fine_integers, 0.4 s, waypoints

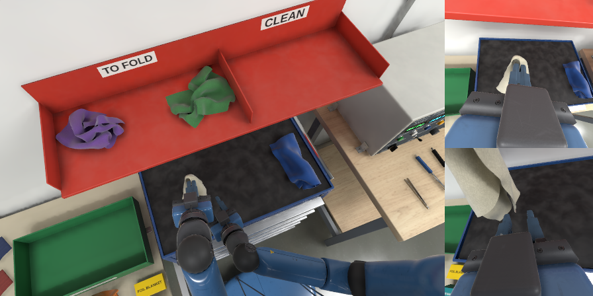R 465 122 109, 88 13 -46, 15 -99 0, 34. L 490 165 278, 82 -17 -55, -21 -98 -1, 2. Base. Camera 238 157 991, 42 -14 -90, -37 -93 -2
46547,12183,10882,-26157,-1985,-15843,3421,49006,16530,27757,26707,-2875,14379,215,0,0,0

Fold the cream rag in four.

46554,12169,10910,-26158,-1986,-15843,3421,49004,16532,27760,26704,-2875,14380,310,0,1,0
